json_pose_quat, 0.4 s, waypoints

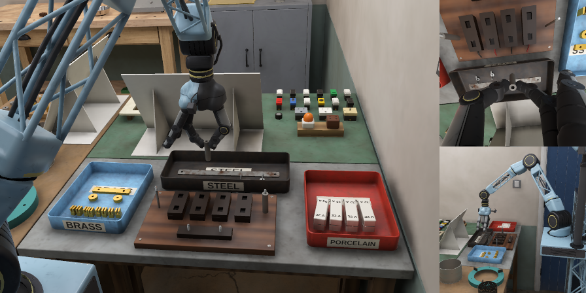R 678 -185 134, -1 1 -100, 11 99 1, 8, tips 0 -17 175, 30 101 174, 0 14 177, -30 98 175. Camera -278 -450 686, 84 20 -50, 20 -98 -6
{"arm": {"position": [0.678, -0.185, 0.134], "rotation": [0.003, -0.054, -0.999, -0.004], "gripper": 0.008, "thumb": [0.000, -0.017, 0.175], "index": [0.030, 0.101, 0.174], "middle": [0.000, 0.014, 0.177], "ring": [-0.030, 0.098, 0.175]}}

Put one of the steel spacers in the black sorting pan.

{"arm": {"position": [0.698, -0.204, 0.096], "rotation": [-0.001, -0.054, -0.999, 0.000], "gripper": 0.000, "thumb": [0.000, -0.001, 0.168], "index": [0.030, 0.108, 0.170], "middle": [0.000, -0.011, 0.165], "ring": [-0.030, 0.095, 0.176]}}
